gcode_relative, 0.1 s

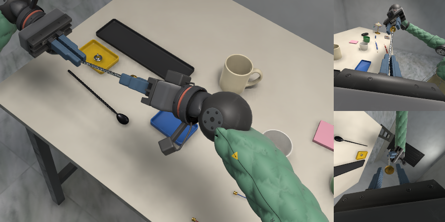R 727 -372 306, 55 76 -34, -42 61 68, 37. L 818 -245 256, -58 -80 -13, -81 58 0, 6. Camera 238 -400 922, 57 -5 -82, 4 -100 9

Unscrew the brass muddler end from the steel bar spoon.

T1 G91 G1 X0.8 Y-0.3 Z0.4 A6.4 B9.3 C-3.6 S36.7
T2 G91 G1 X0.0 Y0.0 Z0.0 A0.0 B0.0 C0.0 S0.2
